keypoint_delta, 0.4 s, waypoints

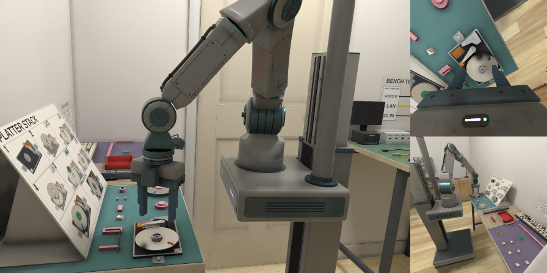R -94 325 656, 0 100 0, 94 0 -34, 62. Base. Camera 391, 1 22 98, 100 -4 0

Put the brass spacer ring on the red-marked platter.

R475489650501500484500500517 B500500500
